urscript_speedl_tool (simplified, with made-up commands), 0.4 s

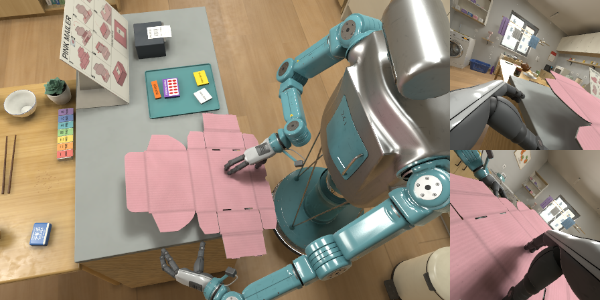R 101 1075 475, -37 93 -6, -87 -37 -33, 96, tips 15 -12 123, 21 101 126, 4 106 125. L -85 1070 206, -24 37 90, 97 9 23, 96, tips 15 12 123, 21 -105 124, 4 -106 125. Base. Camera 1907, 3 89 45, 100 -4 0

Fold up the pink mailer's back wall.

right: speedl(in_tool([0.001, -0.001, 0.001, 0.00, 0.00, 0.00]), a=5)
right: rq_move(0)
right: set_thumb([0.000, 0.000, 0.000])
right: set_index([0.000, 0.000, 0.000])
right: set_middle([0.000, 0.000, 0.000])
left: speedl(in_tool([0.044, 0.007, 0.104, 0.00, 0.00, 0.00]), a=5)
left: rq_move(0)
left: set_thumb([0.000, 0.000, 0.000])
left: set_index([0.000, 0.000, 0.000])
left: set_middle([0.000, 0.000, 0.000])
set_base([0.000, 0.000, 0.000])
